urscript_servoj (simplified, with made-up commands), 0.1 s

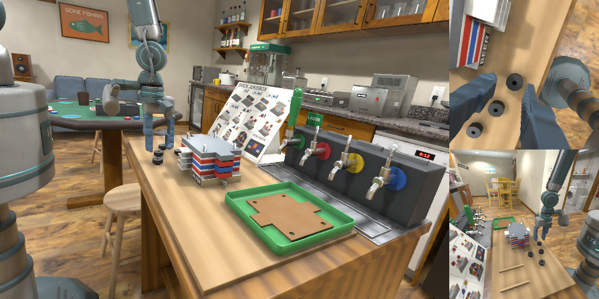R joints 23 39 127 0 14 -110, 420 -163 69, 0 0 -100, -100 5 0, 41. Torso joints 258. Camera 228 -828 295, 53 79 -30, 84 -53 10
servoj([0.3946, 0.6858, 2.2097, -0.0020, 0.2374, -1.9182])
rq_move(138)
set_torso([0.258])

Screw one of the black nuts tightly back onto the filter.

servoj([0.3967, 0.7095, 2.2088, 0.0079, 0.2130, -1.9293])
